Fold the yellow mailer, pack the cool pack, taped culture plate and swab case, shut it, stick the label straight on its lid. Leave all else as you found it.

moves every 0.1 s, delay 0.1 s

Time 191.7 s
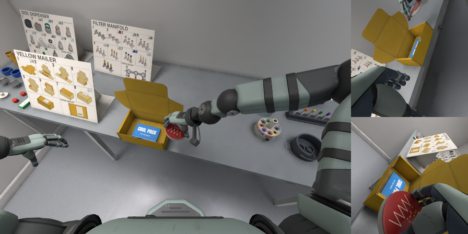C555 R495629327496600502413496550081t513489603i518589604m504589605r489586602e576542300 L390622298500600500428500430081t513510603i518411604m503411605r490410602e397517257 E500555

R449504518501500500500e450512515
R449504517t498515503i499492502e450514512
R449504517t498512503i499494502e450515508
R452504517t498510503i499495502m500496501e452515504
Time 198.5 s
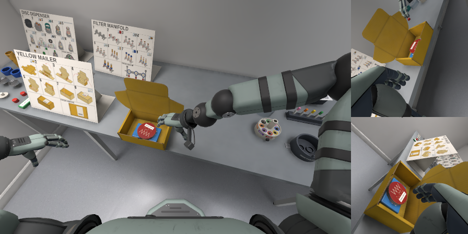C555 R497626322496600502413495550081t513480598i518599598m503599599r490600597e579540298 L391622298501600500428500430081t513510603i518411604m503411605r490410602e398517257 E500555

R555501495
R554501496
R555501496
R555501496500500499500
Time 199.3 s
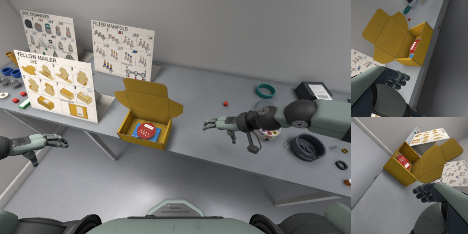C555 R542627319498600501413497550081t513480598i518599598m503599599r490600597e614550267 L390622298500600500428500430081t513510603i518411604m503411605r490410602e397517258 E500555

R555501497500501499500e517525463
R554501496e513528467
R554501496500500498500e508527473
R555501497
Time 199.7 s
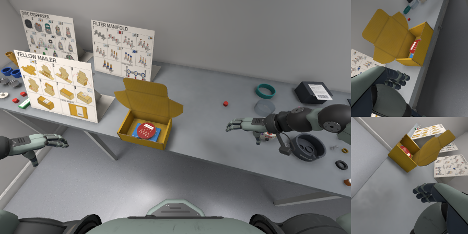C555 R565628318498600501414498551081t513480598i518599598m503599599r490600597e622562251 L390622298500600500428500430081t513510603i518411604m503411605r490410602e397517258 E500555

R555501497
R543501496499500499500
R522500497
hold
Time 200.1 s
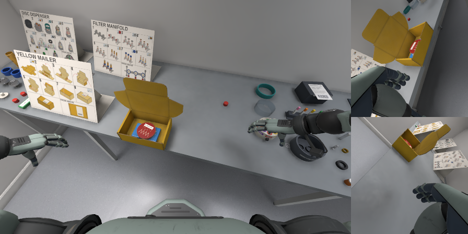C555 R587629316499600500414499550081t513480598i518599598m503599599r490600597e624572243 L390622299500600500428500430081t513510603i518411604m503411605r490410602e396517258 E500555

R500498500
hold
B500501500
B500505499
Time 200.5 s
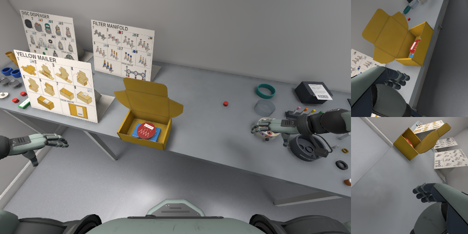C555 R588628317500600500414500550081t513480598i518599598m503599599r490600597e624571243 L390622299500600500428500430081t513510603i518411604m503411605r490410602e397517258 E500555

B501510498
B502517497
B502523496
B502528495
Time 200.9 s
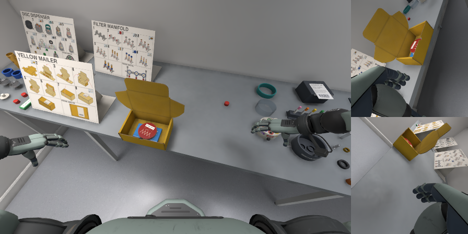C555 R587629317499600500414499550081t513480598i518599598m503599599r490600597e623571244 L390621299500600500428500430081t513510603i518411604m503411605r490410602e396517258 E500555

B503533494
B503538493
B503543491
B504548490
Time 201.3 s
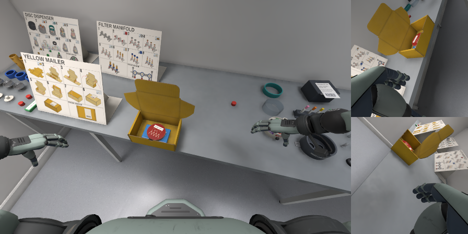C555 R588628317500600500414500550081t513480598i518599598m503599599r490600597e623571243 L390622299500600500428500430081t513510603i518411604m503411605r490410602e396517258 E500555

B505552490
B505555490
B505560489
B506564488
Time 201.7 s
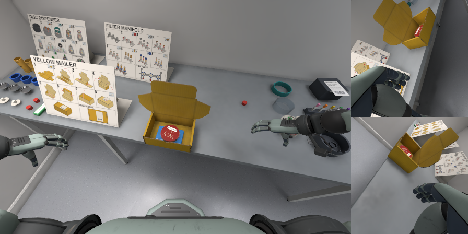C555 R588628317500600500414500550081t513480598i518599598m503599599r490600597e624571243 L390622299500600500428500430081t513510603i518411604m503411605r490410602e396517258 E500555

B506565488
B506569487
B506571486
B506572486
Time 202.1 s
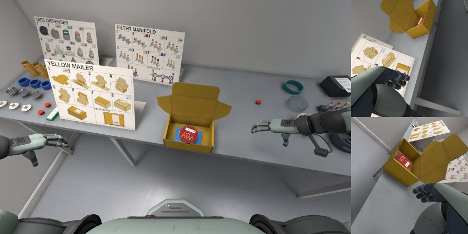C555 R588629317500600500414500550081t513480598i518599598m503599599r490600597e623571243 L390621299500600500428500430081t513510603i518411604m503411605r490410602e396517258 E500555

B507574486
B507574486
B507574486
B506574486
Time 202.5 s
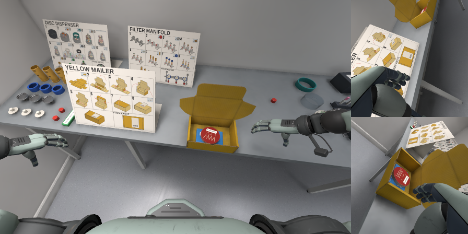C555 R588628317500600500414500550081t513480598i518599598m503599599r490600597e624571244 L390622299500600500428500430081t513510603i518411604m503411605r490410602e397517258 E500555

B507574486
B507574486
B506572487
B506570487
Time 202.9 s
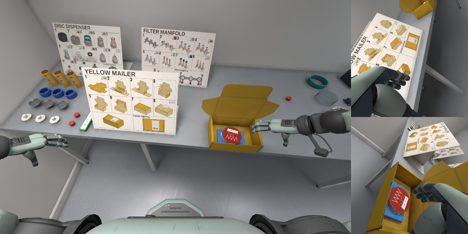C555 R588628317500600500414500550081t513480598i518599598m503599599r490600597e624571244 L390622299500600500428500430081t513510603i518411604m503411605r490410602e397517258 E500555

B506567487
B506564488
B505562488
B505557489
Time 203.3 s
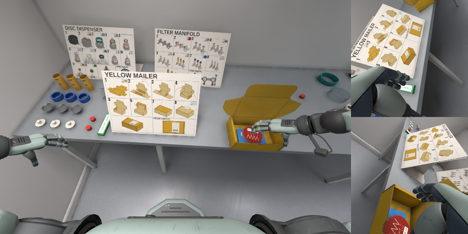C555 R588628317500600500414500550081t513480598i518599598m503599599r490600597e624571243 L390622299500600500428500430081t513510603i518411604m503411605r490410602e397517258 E500555

B505553490
B504550491
B504545491
B503540492
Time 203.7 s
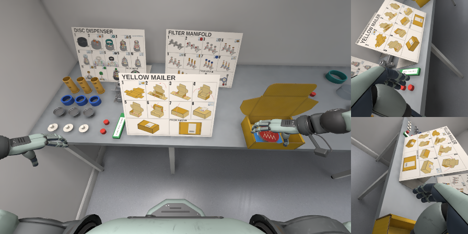C555 R588628317500600500414500550081t513480598i518599598m503599599r490600597e624571243 L390622299500600500428500430081t513510603i518411604m503411605r490410602e397517258 E500555

B503536493
B502530495
B502525495
B502519496
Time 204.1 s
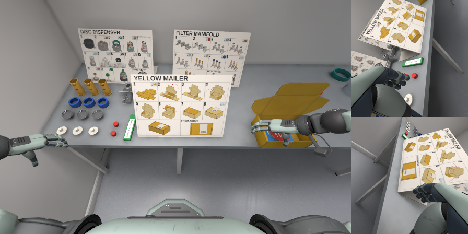C555 R588628317500600500414500550081t513480598i518599598m503599599r490600597e624571243 L390622299500600500428500430081t513510603i518411604m503411605r490410602e397517258 E500555

B501514497
B501508499
hold
hold
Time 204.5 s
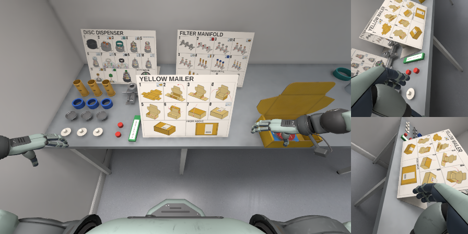C555 R588628317500600500414500550081t513480598i518599598m503599599r490600597e624571243 L390622298500600500428500430081t513510603i518411604m503411605r490410602e397517257 E500555

hold
hold
hold
hold
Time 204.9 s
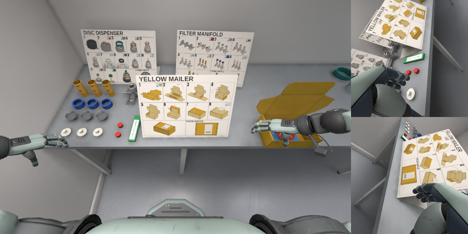C555 R588629317500600500414500550081t513480598i518599598m503599599r490600597e623571243 L390622298500600500428500430081t513510603i518411604m503411605r490410602e396517258 E500555

L514499513501510499500t500496502i500503501m500502500r500503500e507503522
L530499527501521497500t500494502i500506501m500506500r500506500e514508541
L539500535501525497500i500507501m500509500r500509500e514511542
L539500535501525497500m500505500r500505500e511511532
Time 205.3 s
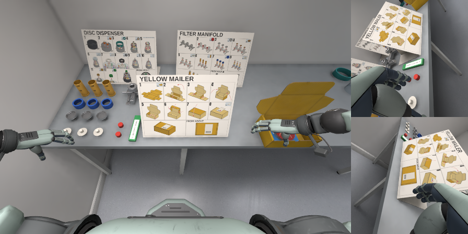C555 R588628317500600500414500550081t513480598i518599598m503599599r490600597e624571244 L396621304502600501419502441081t513507604i518414605m503413605r490413602e400519266 E500555

L538498534502526496500t500498500i500504500m500505500r500505500
L537498532502526496500
L536500532501524496500e504518524
L536502535501523497500t500499500e504522526
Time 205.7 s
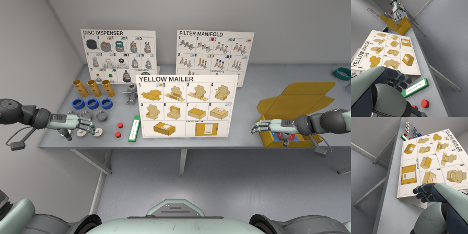C555 R588629317500600500414500550081t513480598i518599598m503599599r490600597e624571243 L412621318507600501404507474071t513504605i518421606m503420605r490420602e404523278 E500555

L532508537501520497500t500498499
L528514536501516498500t499500500i500499500
L523523536501510498500t500493501i500504500m500503500
L519529537501505499500t500500499i500500499m500501500
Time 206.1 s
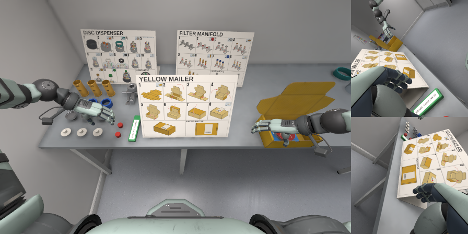C555 R588629316500600500414500550081t513480598i518599598m503599599r490600597e624571243 L426625333511599499401511503068t513502605i518421606m503421605r490421602e405534289 E500555

L515533537t500498500i500501500
L513533535501500500500t500489500i500506501m500503500
L508521522t500501500i500499500m500499500
L503508507
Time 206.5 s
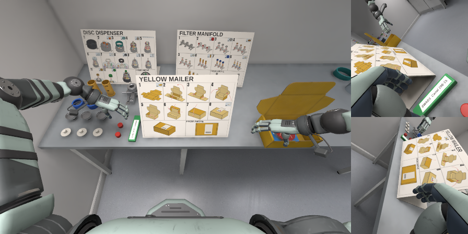C555 R588628316500600500414500550081t513480598i518599598m503599599r490600597e624571243 L433638349512599498401512508062t513498605i518424606m503423605r490421602e407554299 E500555

Lt500506499
hold
hold
hold
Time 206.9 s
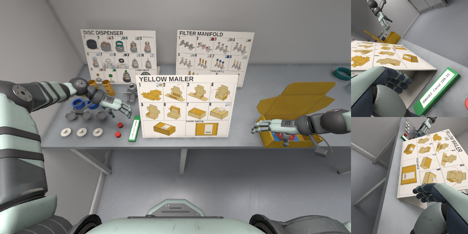C555 R588628316500600500414500550081t513480598i518599598m503599599r490600597e624572243 L434640351512599499401512508066t513500605i518421605m503422605r490421602e408557300 E500555

L499500500
hold
L498499499
hold
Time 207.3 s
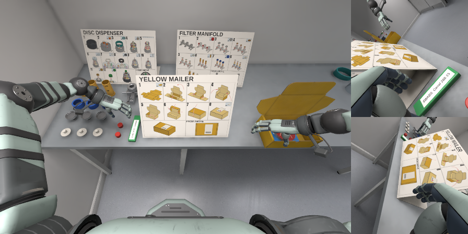C555 R588629316500600500414500550081t513480598i518599598m503599599r490600597e624571243 L434640351512599499401512508066t513500604i518421605m503422605r490421602e408557300 E500555

hold
hold
L510518496500500501500
L519535495
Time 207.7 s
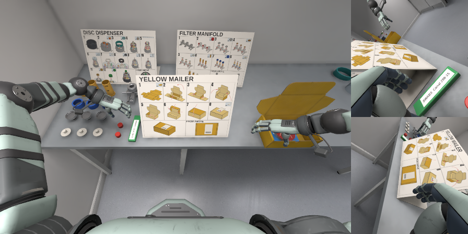C555 R588628316500600500414500550081t513480598i518599598m503599599r490600597e624571243 L434640351512599499401512507066t513500604i518421605m503422605r490421602e407557300 E500555

L521538495500500501500
L516530497
L511524498
L507520498
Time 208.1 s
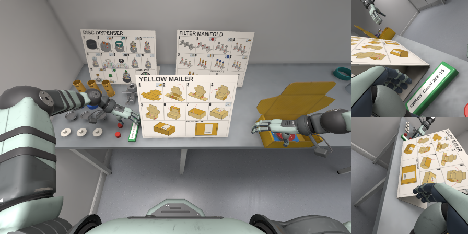C555 R588629316500600500414500550081t513480598i518599598m503599599r490600597e623571242 L442656349511599499401511507066t513500604i518421605m503422605r490421602e413566304 E500555

L503517498
L501514499
L500509499
hold
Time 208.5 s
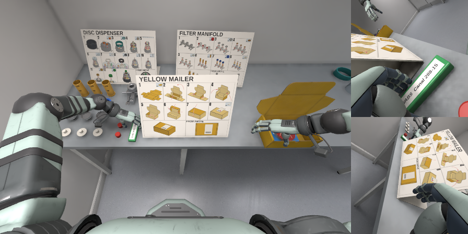C555 R588628316500600500414500550081t513480598i518599598m503599599r490600597e624572243 L443661350511599499401511507066t514501604i518421605m503422605r490421602e414571305 E500555

hold
Lt499499500
Lt499496500i500502500m500502500r500502500
Lt499493500i500506500m500505500r500505500
Lt499490500i500509500m500508500r500508500
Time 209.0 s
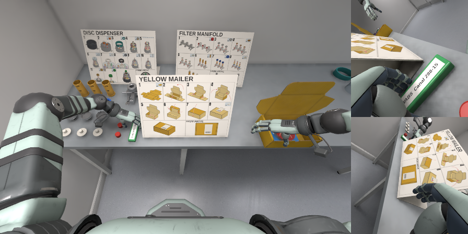C555 R588629317500600500414500550081t513480598i518599598m503599599r490600597e623571243 L443662350510600500401510507066t514501604i518422605m503422605r490421602e414571305 E500555

Lt499487500i500510500m500510500r500510500
Lt499486500i500511500m500511500r500511500
Lt499486501i500511500m500511500r500511500
Lt499487501i500505500m500505500r500505500
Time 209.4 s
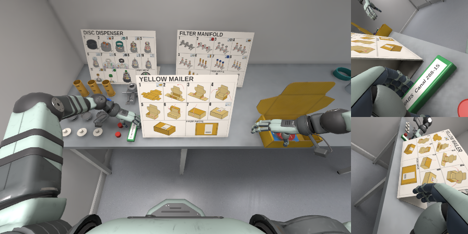C555 R588629317500600500414500550081t513480598i518599598m503599599r490600597e624571243 L443662350510600500401510507049t513494604i518433605m503433605r490432602e415571305 E500555

Lt500489500i500505500m500505500r500505500
Lt500495500i500502500m500501500
Lt501490498i500507499m500504499
Lt501484497i500509498m500505499r500506500
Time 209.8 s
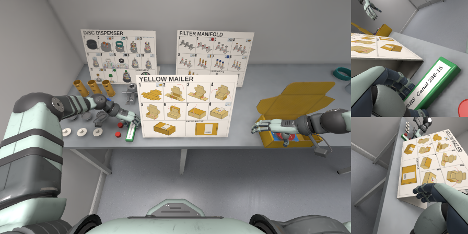C555 R588628317500600500414500550081t513480598i518599598m503599599r490600597e624571243 L443661350510600500401510507034t513487605i518440605m503440605r490440602e414571305 E500555

Lt501482497i500509498
Lt501482497i500510498m500506499r500503499
Lr500503499
Lt501482496
hold
Li499509498
L499501497t500483497i499508498
L498493497500501500500t500484497m501504499
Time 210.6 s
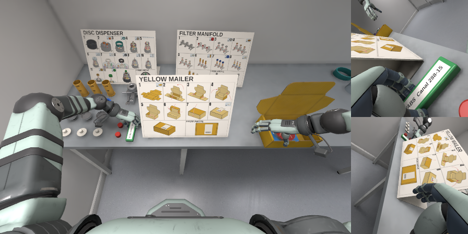C555 R588628317500600500414500550081t513480598i518599598m503599599r490600597e624571243 L443662350510599500401510507031t513486604i518442605m503442605r489442602e414571305 E500555

L496483498500502500500r500502499
L491472498500502500500
L485467494t501485497
L482464488500501501500
